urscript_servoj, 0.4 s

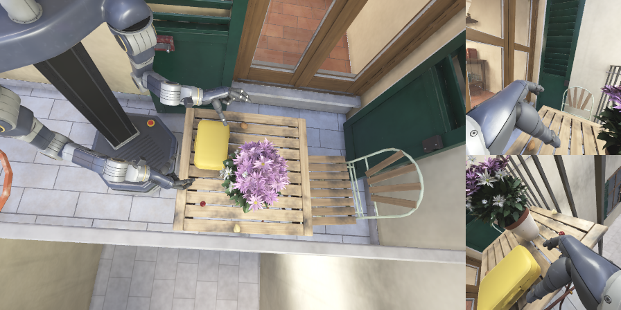R joints -54 2 28 105 26 -51 54, 431 93 797, -3 89 -46, 97 -8 -22, 96, tips 15 -12 123, 24 105 124, 6 106 125, -10 40 66, -21 39 60. L joints -1 -8 -3 134 -60 -70 92, 419 356 941, 78 29 -56, 3 -91 -42, 96, tips 15 12 123, 24 -106 124, 6 -106 125, -10 -40 66, -21 -39 60. Torso joints 482. Camera 661 -7 1710, -15 30 -94, 66 74 13
servoj([-0.9497, 0.0295, 0.4930, 1.8257, 0.4458, -0.8927, 0.9384]) # right
rq_move(0) # right
set_thumb([0.015, -0.012, 0.123]) # right
set_index([0.024, 0.105, 0.124]) # right
set_middle([0.006, 0.106, 0.125]) # right
set_ring([-0.010, 0.040, 0.066]) # right
set_little([-0.021, 0.039, 0.060]) # right
servoj([-0.0165, -0.1342, -0.0489, 2.3304, -1.0402, -1.2261, 1.5990]) # left
rq_move(0) # left
set_thumb([0.015, 0.012, 0.123]) # left
set_index([0.024, -0.106, 0.124]) # left
set_middle([0.006, -0.106, 0.125]) # left
set_ring([-0.010, -0.040, 0.066]) # left
set_little([-0.021, -0.039, 0.060]) # left
set_torso([0.482])

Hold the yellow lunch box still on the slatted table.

servoj([-0.9495, 0.0295, 0.4931, 1.8237, 0.4465, -0.8906, 0.9373]) # right
set_middle([0.005, 0.106, 0.125]) # right
servoj([0.0090, -0.4074, -0.1522, 2.3293, -1.0939, -1.1772, 1.9815]) # left
set_ring([-0.010, -0.041, 0.066]) # left
